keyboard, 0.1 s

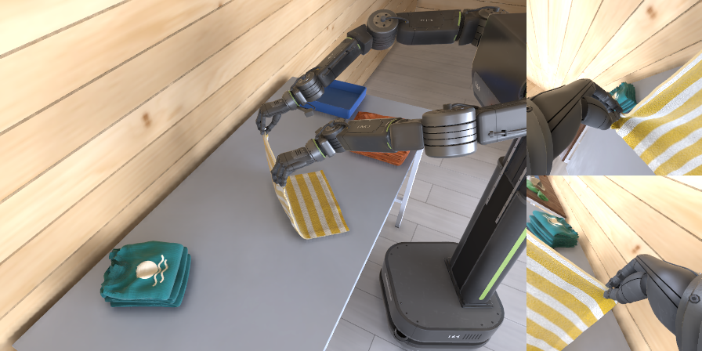R -35 732 994, -37 93 -8, -91 -38 -19, 0, tips 14 31 106, 19 43 106, 3 41 106, -11 38 102, -23 40 92. L 12 732 771, -37 93 -7, 91 37 18, 0, tips 10 -39 102, 18 -46 106, 3 -49 106, -11 -40 103, -23 -40 92. Base. Camera 981, -3 68 73, 100 5 0

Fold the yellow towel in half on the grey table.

R> f9 L> f8
